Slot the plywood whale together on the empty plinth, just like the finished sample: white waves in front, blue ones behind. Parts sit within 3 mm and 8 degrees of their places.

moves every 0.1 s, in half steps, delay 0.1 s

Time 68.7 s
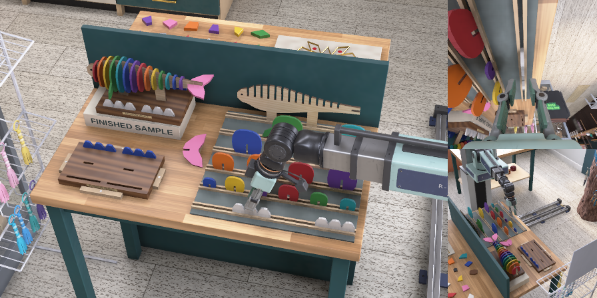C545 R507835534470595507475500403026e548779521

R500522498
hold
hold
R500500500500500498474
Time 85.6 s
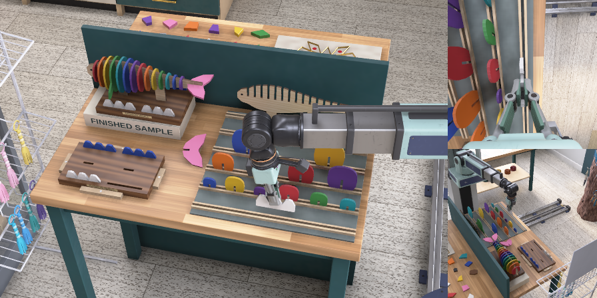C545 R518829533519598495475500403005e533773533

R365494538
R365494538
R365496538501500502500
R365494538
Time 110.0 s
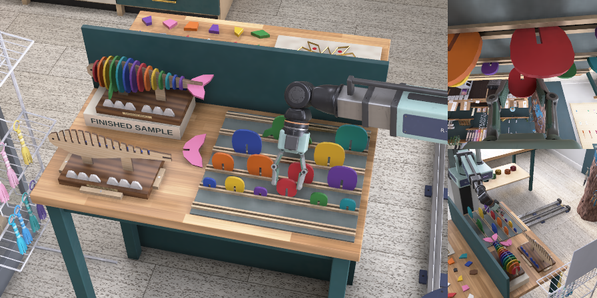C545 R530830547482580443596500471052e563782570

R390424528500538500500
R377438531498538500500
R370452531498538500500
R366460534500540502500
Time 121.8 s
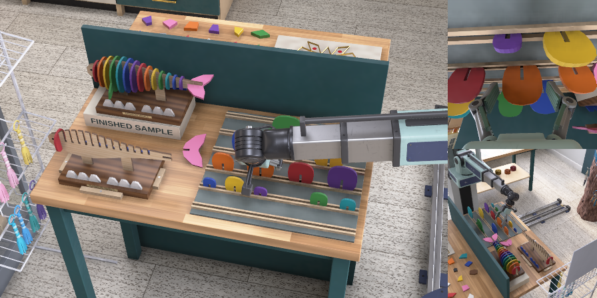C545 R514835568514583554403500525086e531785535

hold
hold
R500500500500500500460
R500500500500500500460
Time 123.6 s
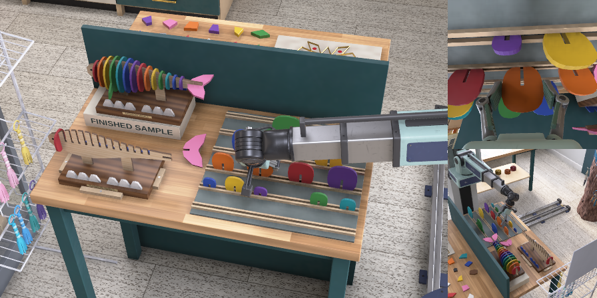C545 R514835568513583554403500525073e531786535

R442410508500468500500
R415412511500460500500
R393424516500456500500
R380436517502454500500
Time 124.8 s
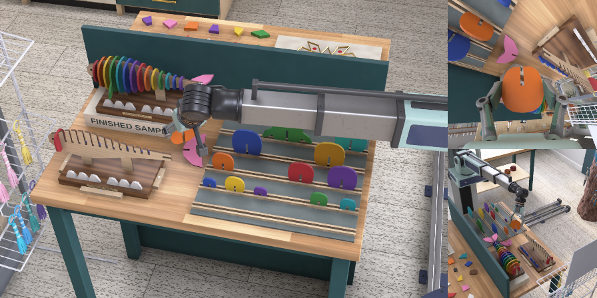C545 R463808575476583551409500458073e502762543

R364478517500452502500
R364478517502452500500
R364478517502452500500
R364478517500454500500
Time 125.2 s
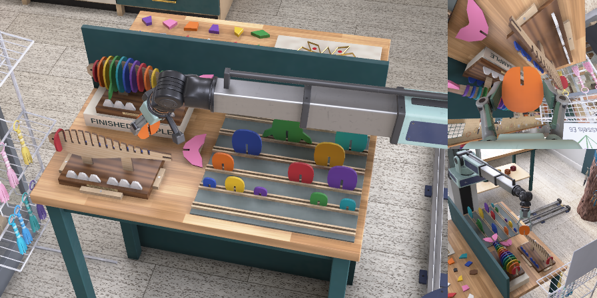C545 R441804578464583542424500436073e486759550

R364478517500454502500
R364476517500454502500
R364476517500452502500
R366476517500454502500
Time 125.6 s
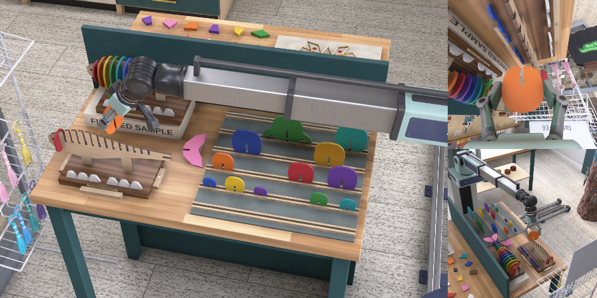C545 R415800581453583530446500416073e469755558

R366480517500456502500
R368484516500462502500
R379496515500470500500
R398512513500478500500
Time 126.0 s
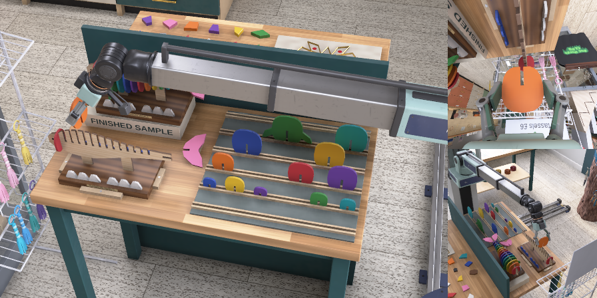C545 R393797584446583518468499405073e451752568

R432526509
R464532505
R487526501
R498518500
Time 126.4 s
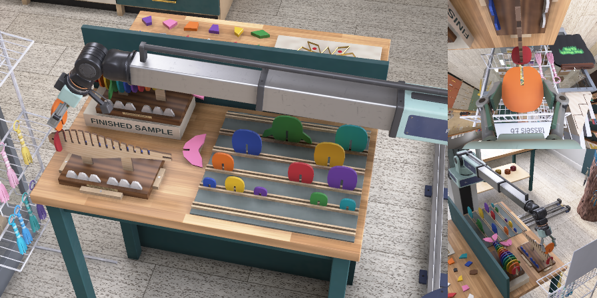C545 R382801586445583514475499403073e438755572

hold
R502506500
hold
hold
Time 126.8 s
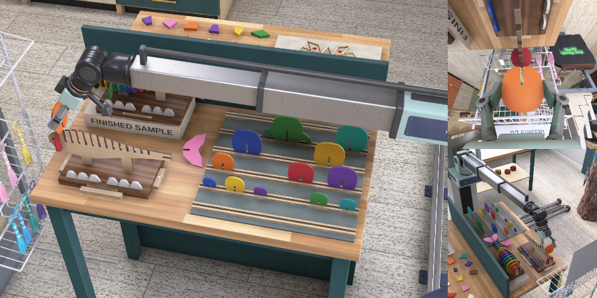C545 R382803585445583514475499403073e438757572

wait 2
R498504500
R498512501499500498500
R498524501
R500534502
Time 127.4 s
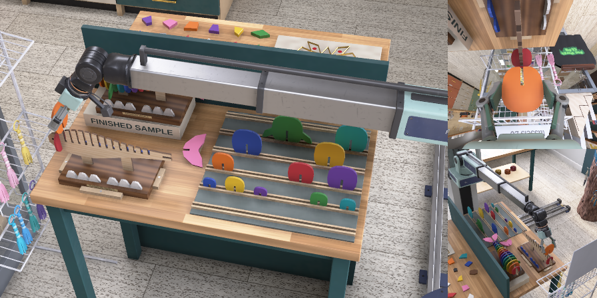C545 R382803586445583514475499403073e437758573

R500540500
R500542500
R500546498
R502548499
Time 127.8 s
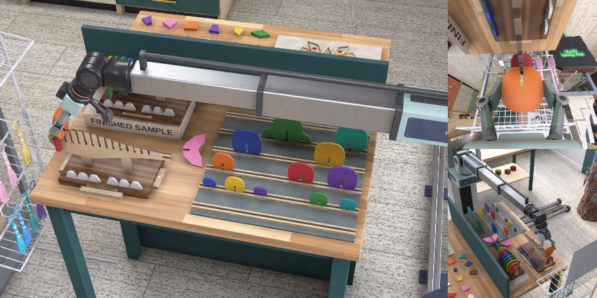C545 R382809586446583513475499403073e437762573

R502540499
R500530500
R496520501
R491512502
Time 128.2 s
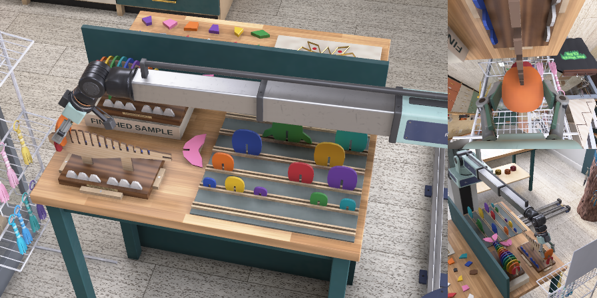C545 R382815586446583513475499403073e437768573

R498510501
R506510500
R511508499
hold
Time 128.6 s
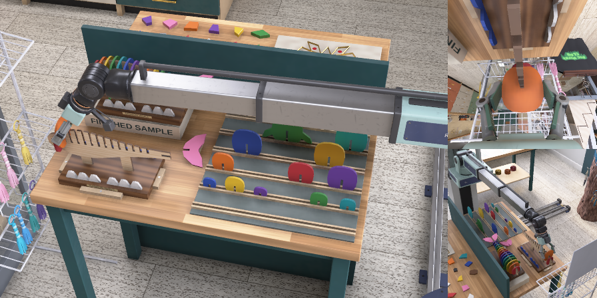C545 R381816586446583513475499403073e437769573

R504506499500500498500
hold
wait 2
R500516498
R498526500
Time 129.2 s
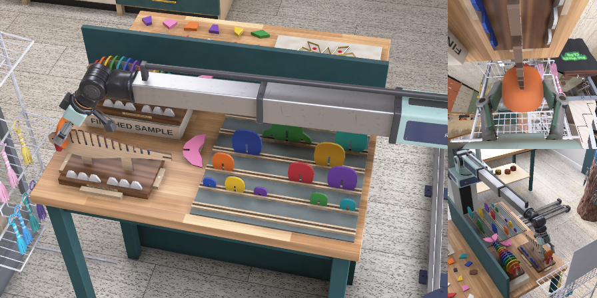C545 R382817586446583513475499403073e437770573

R498536500
R498538500
R500538500
R500534500
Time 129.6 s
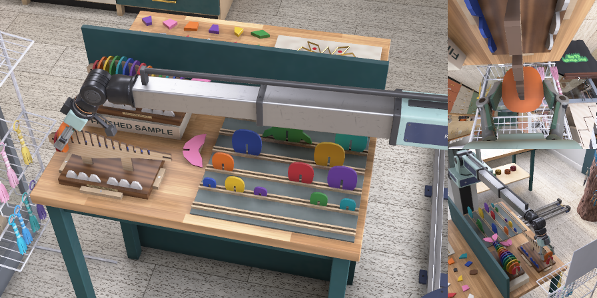C545 R382822585446583513475499403073e437773573

R500528500
R500520500
hold
hold
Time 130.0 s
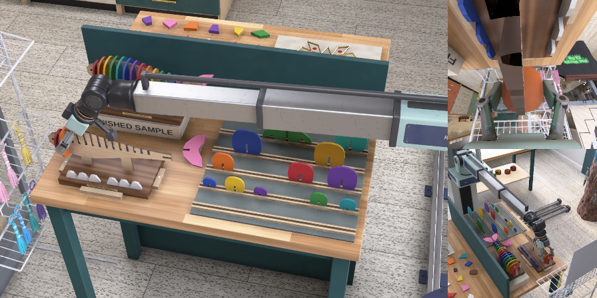C545 R382825585446583513475499403073e437777573

hold
R500502500500500500500
hold
hold
hold
R500500500
hold
hold
hold
R500500500500500500513
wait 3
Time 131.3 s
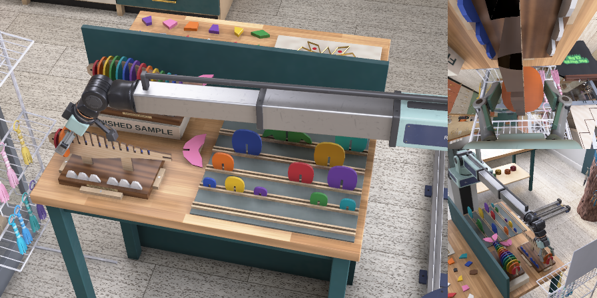C545 R382825585446583513475499403085e437777573

hold
hold
R500488500
R500472500500498500500
R504444501500490498500
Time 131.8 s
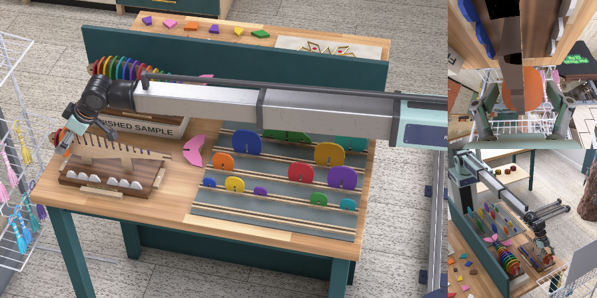C545 R382825585446583513475499403087e437777573

R515424500499480498508
R552424497499472498500
R595442493499466498500
R628468491500464498500
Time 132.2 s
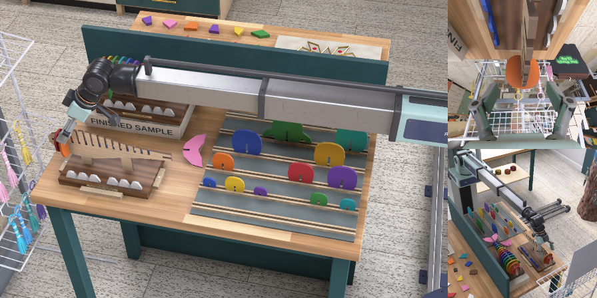C545 R384815586446584509483499401087e440767575

R643486491500464498500
R647498492500464498500
R648502492501464496500
R649502490501464496500
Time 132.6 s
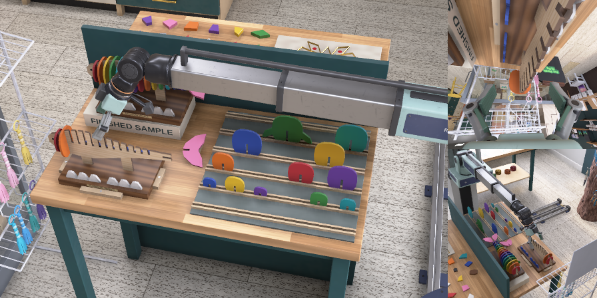C545 R406811584446584498503500400095e461763579

R648502492501464496500
R647504492499464496500
R647502492499464496500
R646502494501464496500
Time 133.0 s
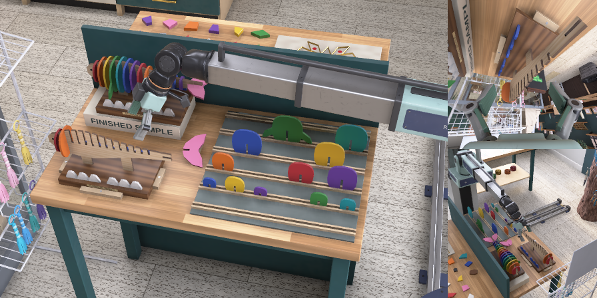C545 R434811582450585486526500403095e483763582

R647502492500464498500
R648502492500464498500
R648502492500464498500
R648502492501464496500
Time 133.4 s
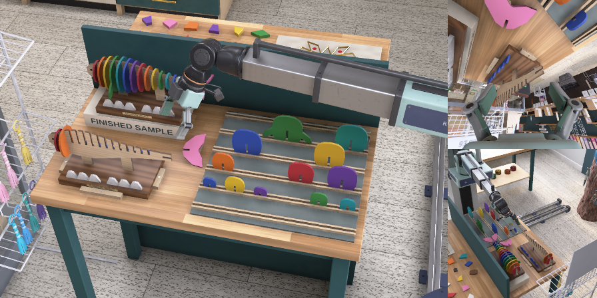C545 R458811581455586477545500411095e505763585

R647502492501464496500
R647502492501464496500
R648502492503464497500
R648502492503462497500
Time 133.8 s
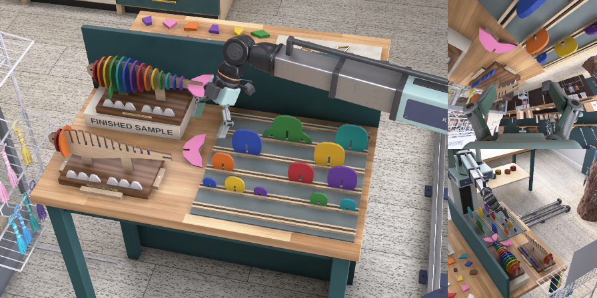C545 R483812580462587469563500422095e525763587

R648502492503462497500
R648502492500464498500
R648502492500464498500
R648502492500464498500
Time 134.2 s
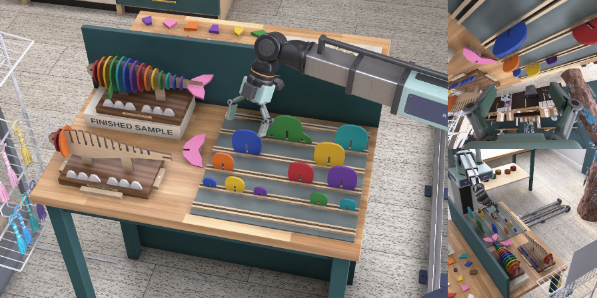C545 R507812578470588463577500437095e544763588

R648502492503464497500
R648502492503464497500
R648502492503464497500
R648504492502464499500
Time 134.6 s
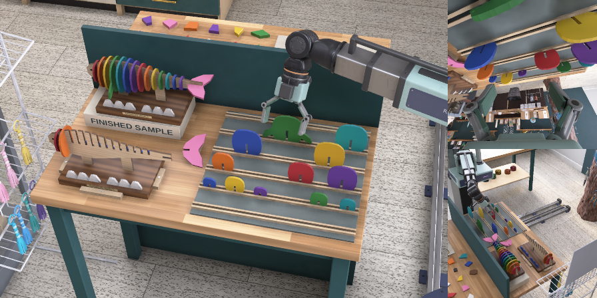C545 R532812577478588459589500454095e563763587

R644508493502466499500
R628520493502472499500
R602532495502478499500
R565538498
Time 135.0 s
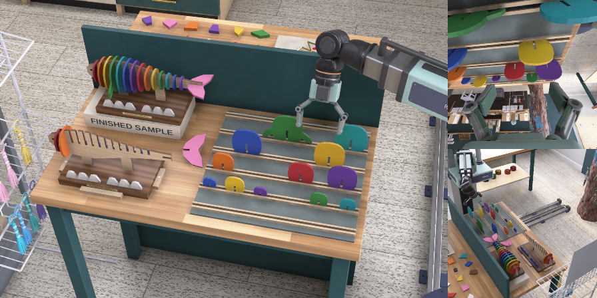C545 R555814576486589457596500471095e581764586

R533538498500494498500
R512530501
R502520500
hold
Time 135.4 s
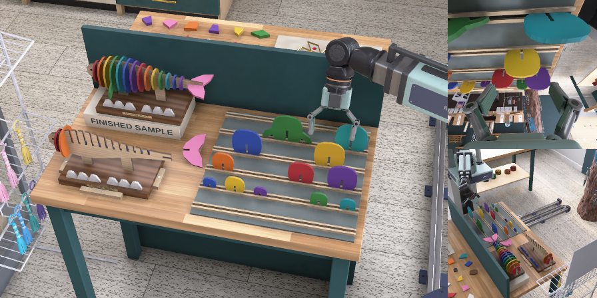C545 R561820576489589456597500475095e587769585

R500504500
hold
hold
hold
R500514500
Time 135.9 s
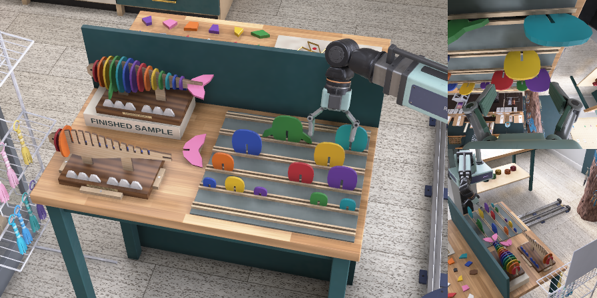C545 R561821576489589456597500475095e587770585

R500532498
R500550498
R500562500
R500568500
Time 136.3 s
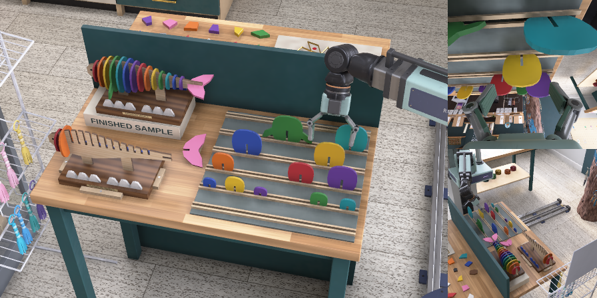C545 R561826575489589456597500475095e587773585

R500568500
R500556500
R500542500
hold
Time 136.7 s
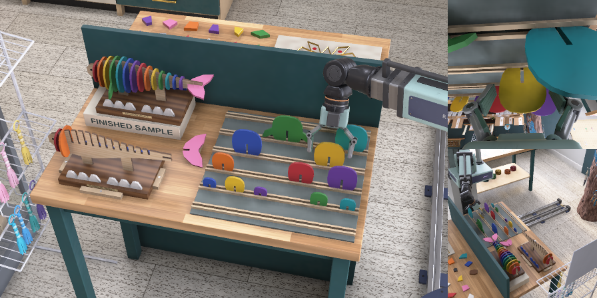C545 R561836575489589456597500475095e587782585

R500510500500500500500
R500502500
R500500500500500500460
R500500500500500500460
R500500500500500500460
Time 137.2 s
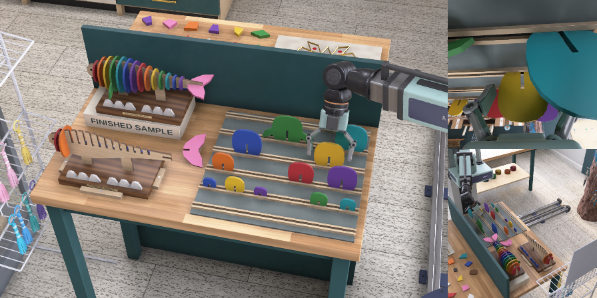C545 R561838575489589456597500475095e587784585

hold
R500500500500500500460
R500500500500500500490
R500500500500500500490
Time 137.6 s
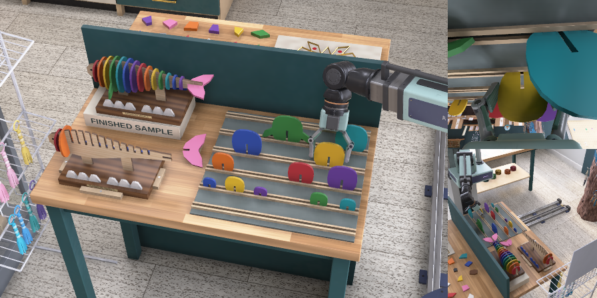C545 R561838575489589456597500475082e587784585

R500500500500500500490
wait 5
R500486500
R496468501
R479444501500510500500
R456432501500520500500
R423430503500528502500
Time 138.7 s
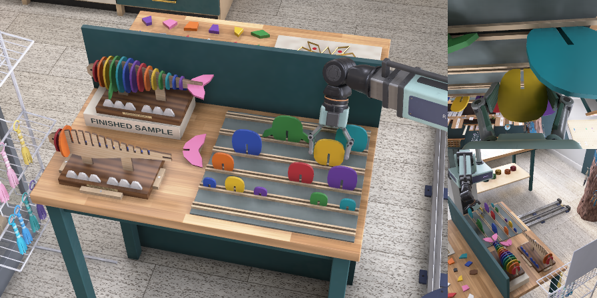C545 R560834576489589456596500474081e586781585

R394438504500534502500
R372450507500536502500
R362462506500536500500
R360470506500536500500
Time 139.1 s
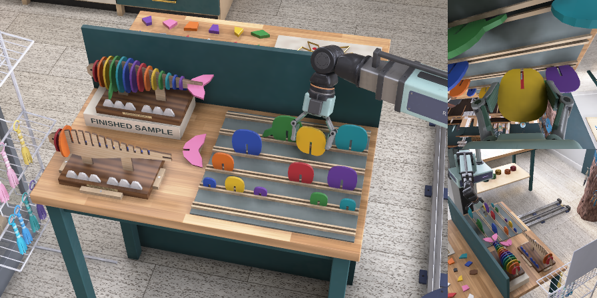C545 R545824576481589459590500457081e577772585

R358472505500536500500
R358474505500536502500
R358474505500536502500
R360474508500536502500
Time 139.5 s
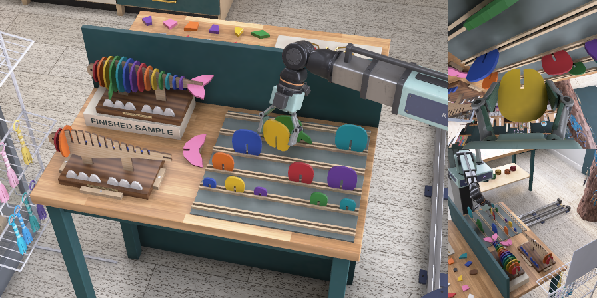C545 R522819577474590464580499440081e559768585

R358474507500536502500
R360474508500538500500
R358476505500538500500
R360474506500536500500
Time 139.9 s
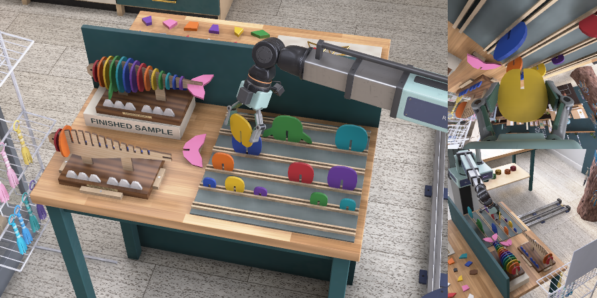C545 R499815579466589470566500425081e540765585

R360474506501536502500
R360474508501536502500
R360474506502536500500
R360474508500536500500
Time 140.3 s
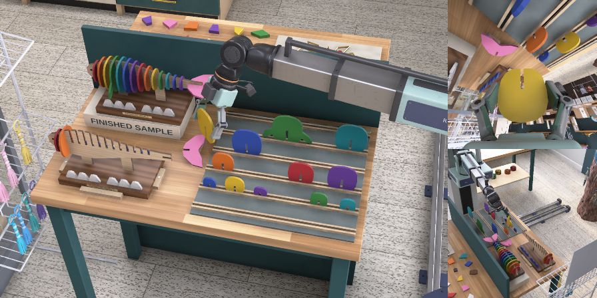C545 R476810580461590478549500413081e521761583

R360474506500536500500
R360476508500536500500
R360474506500536500500
R360474508500536500500
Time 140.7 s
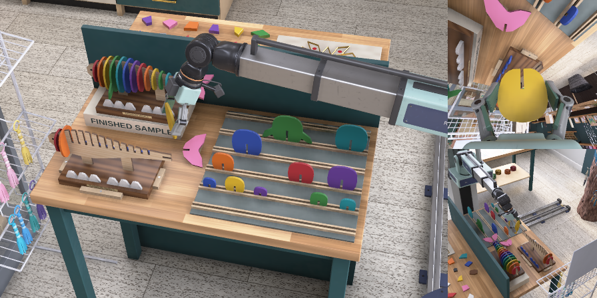C545 R452806581458590487530500404081e500757580

R360474506501536502500
R360474508501536502500
R360474506502536500500
R360474506500536500500
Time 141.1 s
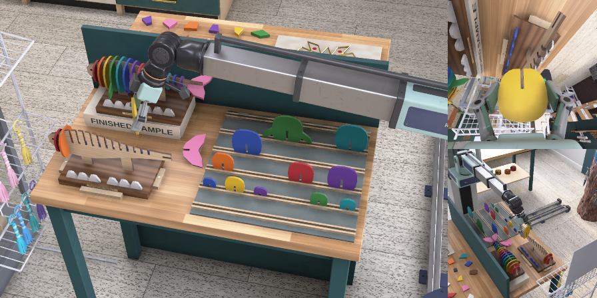C545 R432803582456590495512500401081e478753578

R360474508500536500500
R360478506500536500500
R362480506500534500500
R377494506500528500500
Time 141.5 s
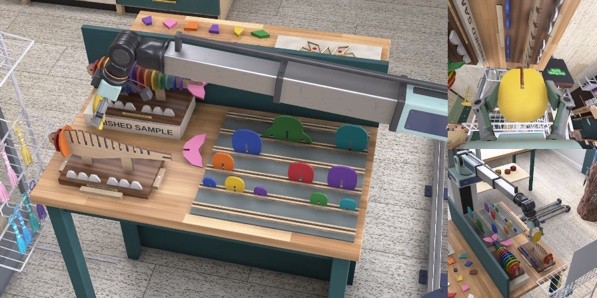C545 R409798583456590504491500400081e455749574

R396510504500522500500
R433526504
R465532501
R487528501
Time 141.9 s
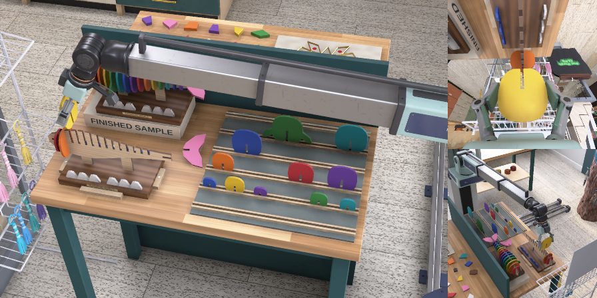C545 R388798584458590511475500403081e436749573

R498518500
hold
hold
hold
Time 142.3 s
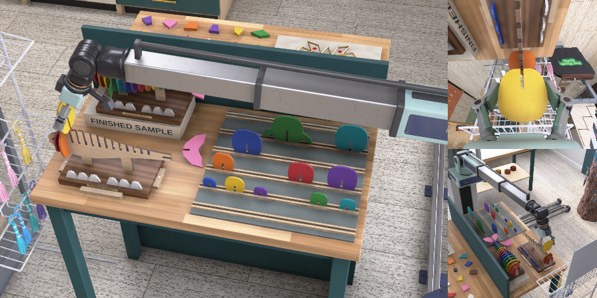C545 R386802584458590512474500403081e435753572

R498506501500500502500
R498512501499500504500
R498526501
R500538500
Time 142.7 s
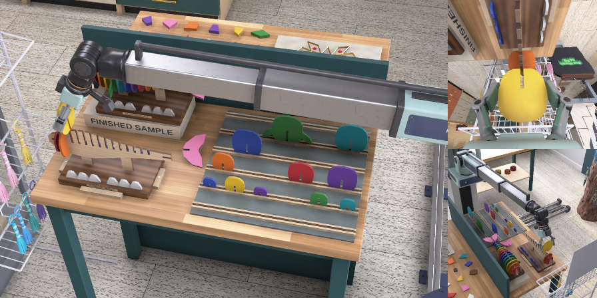C545 R386803584457589511474500403081e435754573

R500546500
R500552500
R502552500
R502550500
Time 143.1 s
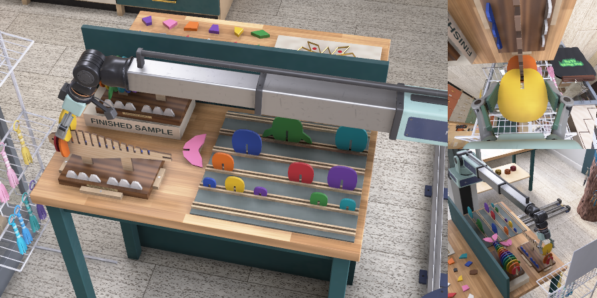C545 R386809584456589511474499403082e435760573

R502540500
R500530500
R496520501
R491510502
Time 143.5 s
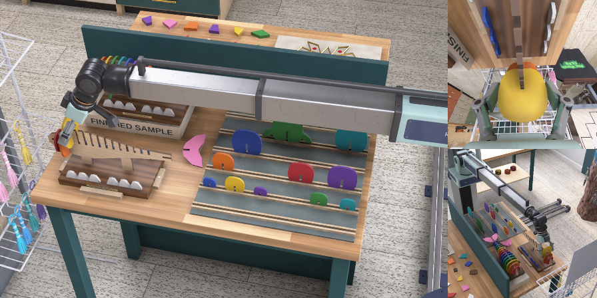C545 R386816584456589511474499403082e436766573

R498508501
R504510499
R511508499
hold
